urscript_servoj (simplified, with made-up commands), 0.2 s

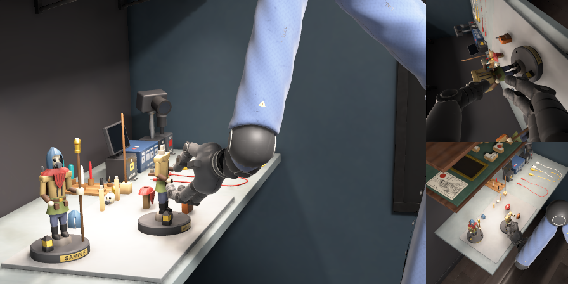R joints 140 -12 -141 131 -78 -27 85, 746 -90 151, 87 -35 -34, -19 41 -89, 28, tips 0 -26 177, 15 24 178, -15 24 178. Torso joints 499. Base. Camera -166 1153 548, 54 -82 -20, -84 -55 -2
servoj([2.4473, -0.2112, -2.4623, 2.2927, -1.3591, -0.4708, 1.4922])
rq_move(209)
set_thumb([0.000, -0.026, 0.177])
set_index([0.015, 0.024, 0.178])
set_middle([-0.015, 0.024, 0.178])
set_torso([0.499])
set_base([0.000, 0.000, 0.0000])

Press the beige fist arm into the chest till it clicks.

servoj([2.4467, -0.2098, -2.4625, 2.2924, -1.3583, -0.4699, 1.4909])
set_thumb([0.000, -0.027, 0.176])
set_base([0.000, 0.000, -0.0002])
